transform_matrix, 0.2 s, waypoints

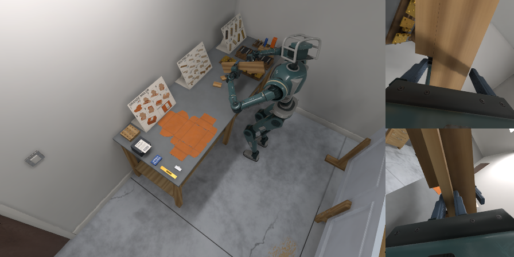R 414 -36 261, -8 100 -1, 42 4 91, 19. L 460 3 264, 7 -100 0, 42 3 91, 98. Base. Camera -133 1592 1614, 32 -46 -82, -81 -59 1
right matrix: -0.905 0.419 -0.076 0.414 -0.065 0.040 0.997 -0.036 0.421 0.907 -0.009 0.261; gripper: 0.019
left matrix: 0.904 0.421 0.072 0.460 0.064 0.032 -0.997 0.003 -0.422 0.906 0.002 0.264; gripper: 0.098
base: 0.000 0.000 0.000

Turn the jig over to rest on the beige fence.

right matrix: -0.906 0.416 -0.075 0.414 -0.067 0.033 0.997 -0.036 0.417 0.909 -0.002 0.262; gripper: 0.000
left matrix: 0.903 0.424 0.073 0.460 0.070 0.023 -0.997 0.002 -0.424 0.906 -0.009 0.264; gripper: 0.044
